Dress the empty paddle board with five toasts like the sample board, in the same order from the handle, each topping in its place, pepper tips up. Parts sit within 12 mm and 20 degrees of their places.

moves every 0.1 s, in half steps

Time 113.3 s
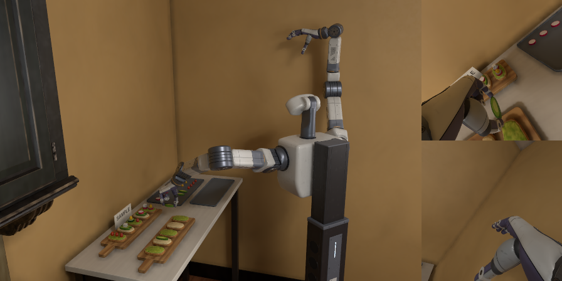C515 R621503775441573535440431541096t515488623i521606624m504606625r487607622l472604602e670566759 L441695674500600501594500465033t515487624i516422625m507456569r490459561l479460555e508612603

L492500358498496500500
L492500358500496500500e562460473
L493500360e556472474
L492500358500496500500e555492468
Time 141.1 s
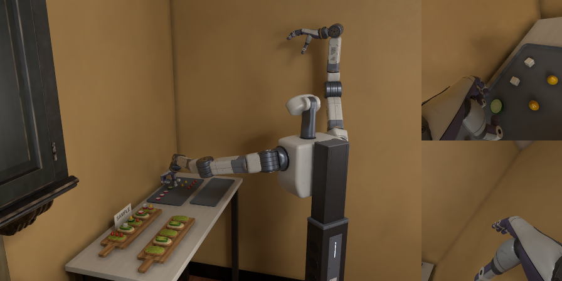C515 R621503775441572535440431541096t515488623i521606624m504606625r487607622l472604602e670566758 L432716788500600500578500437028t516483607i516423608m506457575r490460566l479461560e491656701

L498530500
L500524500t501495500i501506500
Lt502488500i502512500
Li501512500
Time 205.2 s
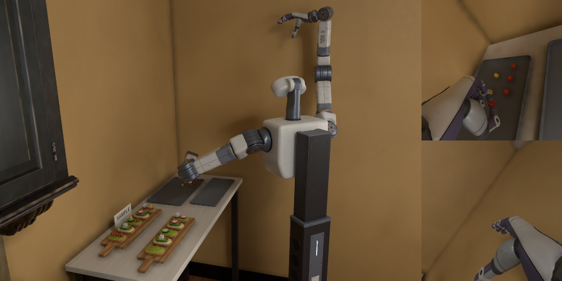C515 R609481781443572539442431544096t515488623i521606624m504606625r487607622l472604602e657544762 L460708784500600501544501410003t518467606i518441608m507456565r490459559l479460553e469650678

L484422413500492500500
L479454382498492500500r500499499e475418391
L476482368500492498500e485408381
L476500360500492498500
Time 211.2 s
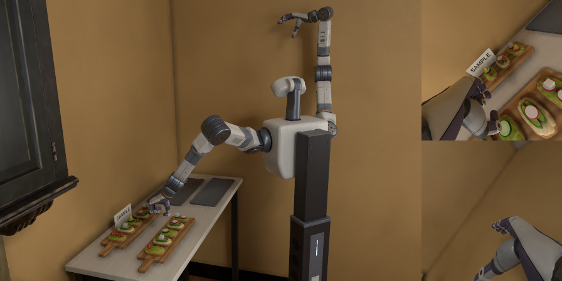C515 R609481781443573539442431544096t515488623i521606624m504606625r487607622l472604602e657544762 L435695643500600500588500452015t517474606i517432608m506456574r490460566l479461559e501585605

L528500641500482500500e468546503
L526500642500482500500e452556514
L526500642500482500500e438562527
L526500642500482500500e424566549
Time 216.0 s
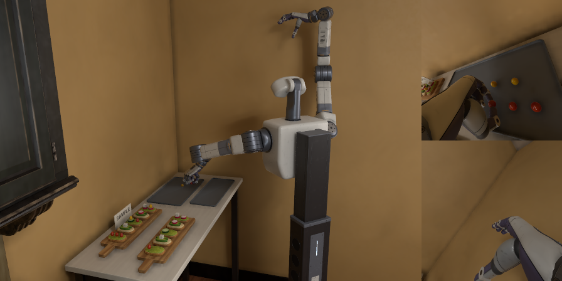C515 R609481781443572539442431544096t515488623i521606624m504606625r487607622l472604602e657544761 L465714794500600500598500519003t518467607i518441608m507457567r490459560l479459554e481642720

L497412484500492500500e472454483
L494410452500486500500e458454458
L488424415500482500500
L481452383500480500500
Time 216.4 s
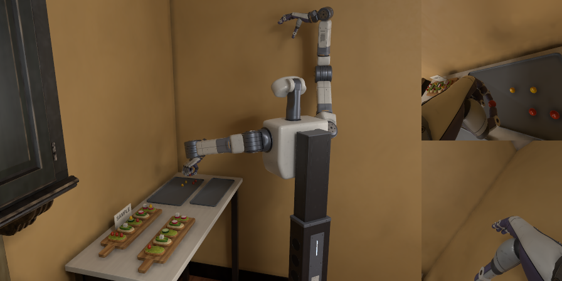C515 R609481782443572539442431544096t515488623i521606624m504606625r487607622l472604602e657544761 L464699788500600500597500525003t518467607i518441608m507457567r490459560l478460555e473633712

L480480367500480498500i501504498
L481498361498480498500t499498499
L483502361498478500500m500499499l500500499e466486389
L483502361498478500500t500497498i501505497r499499499l500500498e474482385
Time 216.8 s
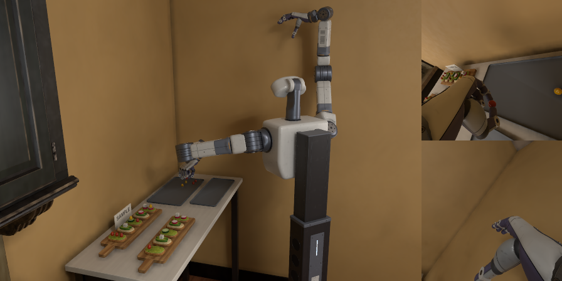C515 R608481781443572539442431544096t515488623i521606624m504606625r487607622l472604602e657544761 L460695758500600500592500540003t517467607i518441608m507456567r490459560l478459555e464631690

L483500361500478498500m500499498r499499498e481478381
L480502359500480498500e489474380
L481502361498480498500t500498499i501504498e496466382
L482502359498480500500
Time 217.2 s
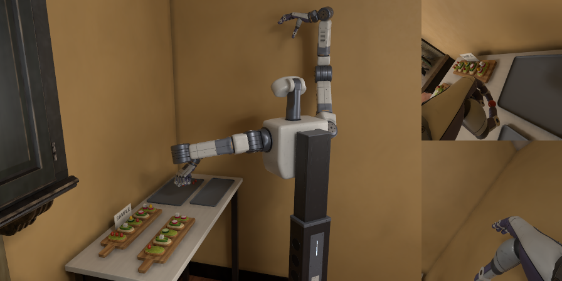C515 R609481781443572539442431544096t515488623i521606624m504606625r487607622l472604602e657544761 L457695734500600500586500551004t518467606i519441608m507455565r490458558l478459553e461626666

L483498363500480500500t500499499i500503499m500501501r500500501
L483500363498480500500m500501502l501500501
L481500363498478498500r500500502
L481500363500480498500l501500501
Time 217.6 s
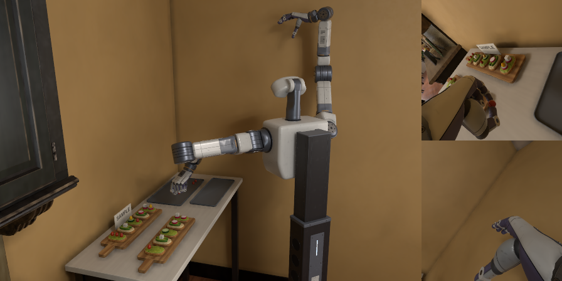C515 R609481781443572539442431544096t515488623i521606624m504606625r487607622l472604602e657544761 L452695703500600500577500564003t518467606i518441608m507456567r490458559l479460554e466617643

L481498363500480500500
L481498363500480500500
L483500361498478500500
L483500363498480500500e563450421
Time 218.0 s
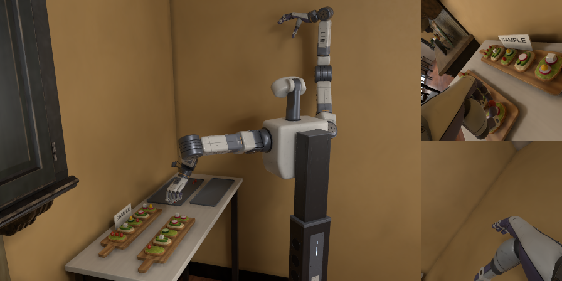C515 R609481781443572539442431544096t515488623i521606624m504606625r487607622l472604602e657544761 L449695675500600500566500575003t518467606i518441608m507456567r490458560l479460554e476605623

L482500365500480500500e564452433
L481500363500480500500e566452437
L481498361500480500500e566456447
L483498361500480500500
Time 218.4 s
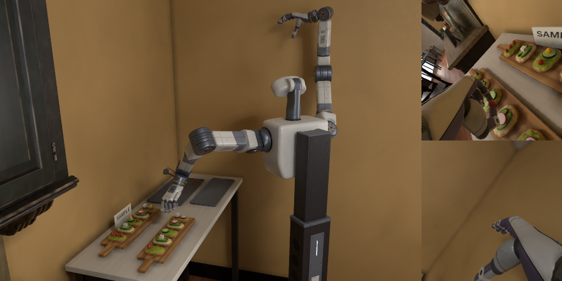C515 R609481781443572539442431544096t515488623i521606624m504606625r487607622l472604602e657544762 L445695647500600500556500583003t518467606i518441608m507456567r490458560l479460554e489596610

L481500361498480500500
L481502363498480500500
L481508363500478500500e540486475
L482518367500480500500e525500482
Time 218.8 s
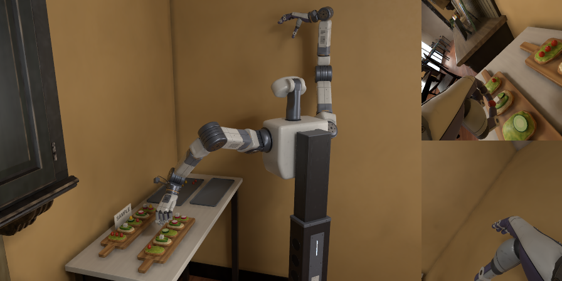C515 R609481781443572539442431544096t515488623i521606624m504606625r487607622l472604602e657544761 L441696619501600500543500590003t518467606i518441608m507456567r490458560l479460554e499591604

L484530375500480500500e514510487
L486534395498484500500
L489532420498488500500i501505498
L495520456498492500500t499498499r500500499
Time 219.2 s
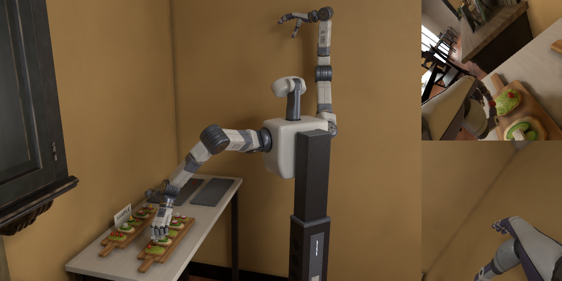C515 R609481781443572539442431544096t515488623i521606624m504606625r487607622l472604602e657544762 L438702598501600500533500595003t518467606i518441608m507456567r490458560l479460554e500593603

L499508484i501505497m500499499r500500498l500500499
hold
Lt500500499i501503498
Lm500501501r500500501l500500501
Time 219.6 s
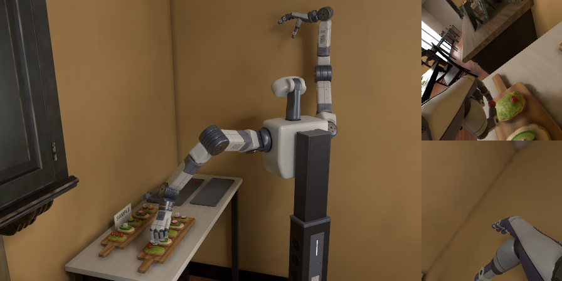C515 R609481781443572539442431544096t515488623i521606624m504606625r487607622l472604602e657544761 L438703595500600500531500595004t517467606i518441608m507455566r490458558l478460553e500594603

L502508500t500499500
L506522499l501500501
L508532500
L506534501500500502500
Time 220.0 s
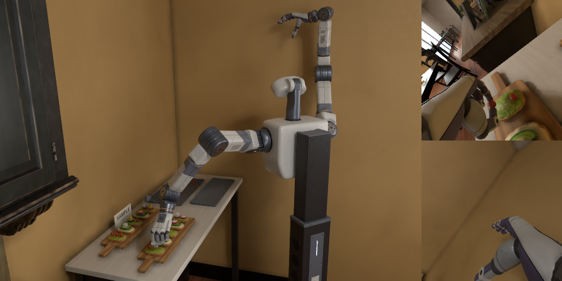C515 R609481781443572539442431544096t515488623i521606624m504606625r487607622l472604602e657544761 L439706595501600500531500595004t517468607i519441608m507456567r490458560l479460554e498596603

L504530499
L502524500
L500516500t500499499i500502499
Lt500500499i500501500
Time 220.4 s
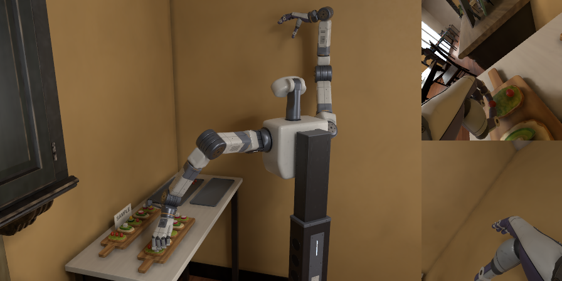C515 R609481781443572539442431544096t515488623i521606624m504606625r487607622l472604602e657544761 L439711595500600500531500595004t517468607i519441608m507456567r490458560l479460554e496598604

Lt500502500i500498500
Lt500505502i500496500
Lt500506500i499493499m500500502r500501502l500500501
Lt500503499i499495500m500500504r500502503l500500502
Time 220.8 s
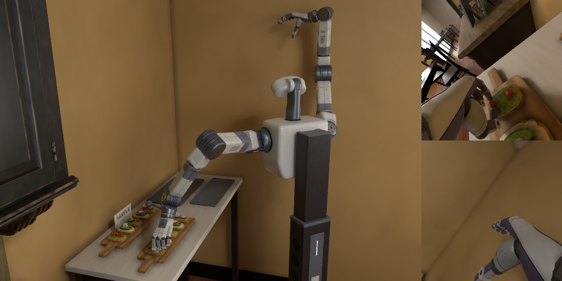C515 R609481781443572539442431544096t515488623i521606624m504606625r487607622l472604602e657544761 L439712595500600500531500595011t517472608i518437608m507457568r490458560l479460554e496599604

Lt500500499m500500505r500502503
Lm500500504r500501503l500500502
L500496500m500500503
L500488500r500500502l500500502
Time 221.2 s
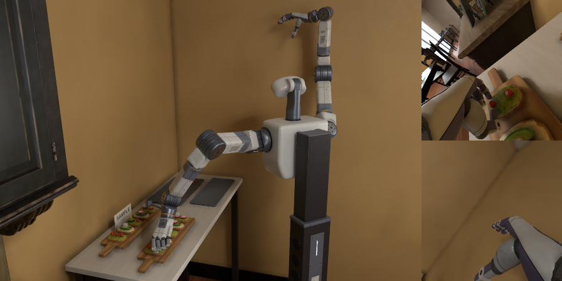C515 R609481781443572539442431544096t515488623i521606624m504606625r487607622l472604602e657544761 L439711595500600500531500595012t517473607i518434608m507457573r490460564l478460557e496598604

L500476500
L502464500r500499502
L502448512500504500500t500502500i499498500l500501501
L505432532502508500500e534462489
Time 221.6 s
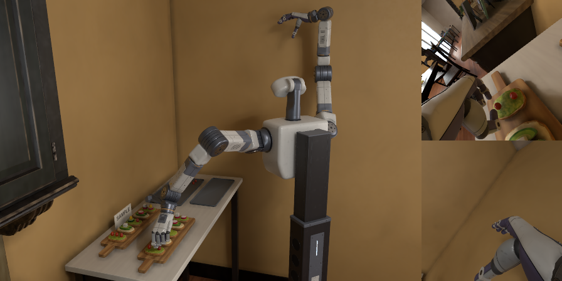C515 R609481781443572539442431544096t515488623i521606624m504606625r487607622l472604602e657544761 L440704596500600500532501595013t517473607i517434608m507457574r490460566l478460558e500594603

L508436566502516500500l501501501e527464494
L516458603500522500500e511474502
L518482633500528500500e488492511
L518494641500528500500e471506516
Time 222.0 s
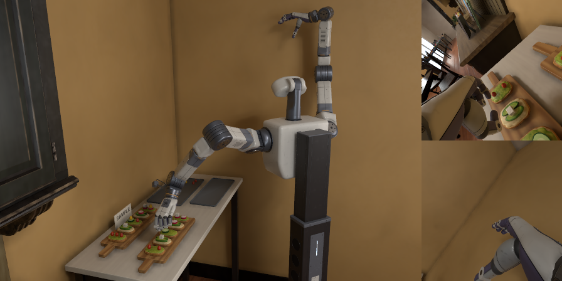C515 R609481781443572539442431544096t515488623i521606624m504606625r487607622l472604602e657544762 L442695614500600500545500590015t517474607i517432608m507457574r490459567l479461559e502589603

L518500643500528500500e458516523
L518502641500528500500e450522527
L520502643502530500500e446530534
L520500641502530500500e443536539
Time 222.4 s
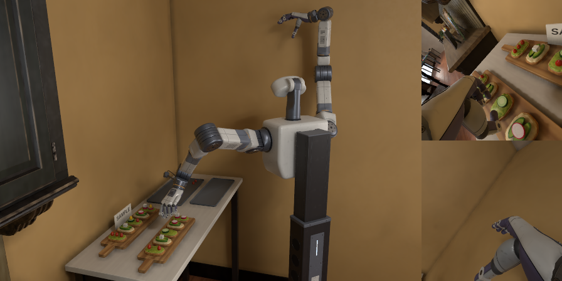C515 R609481781443573539442431544096t515488623i521606624m504606625r487607622l472604602e657544762 L446695639500600500559501580015t517474607i517432608m507457574r490459567l479461559e493593608

L520500643500530500500e436542546
L520502641500528498500e432548555
L520502643500528498500e430550566
L518502641500528500500e433554571
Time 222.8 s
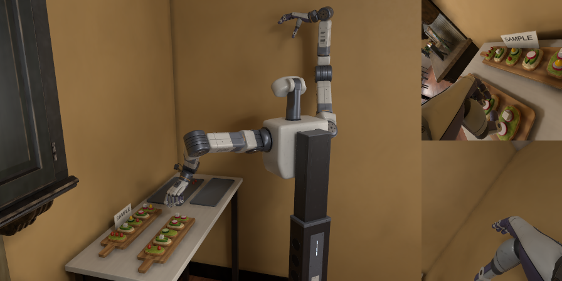C515 R609481781443572539442431544096t515488623i521606624m504606625r487607622l472604602e657544762 L450695671500600500576500565015t517474607i517432608m507457574r490459567l479461559e480602619

L520500641500528500500e437558581
L520500643502528500500e443560588
L520500643502528500500
L520500643500530500500
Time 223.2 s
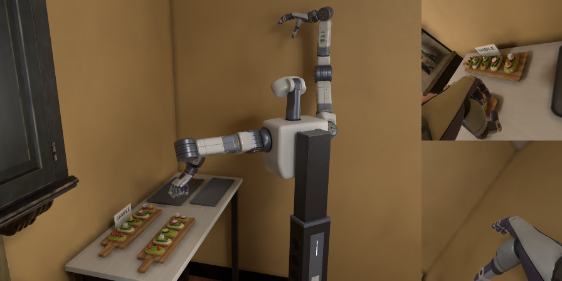C515 R609481781443573539442431544096t515488623i521606624m504606625r487607622l472604602e657544762 L454695696500600500586500551015t517474607i517432608m507457574r490459567l479461559e468614637

L520500641500530500500
L520502641500528500500
L519500639500528500500
L519500639502528500500e489534611
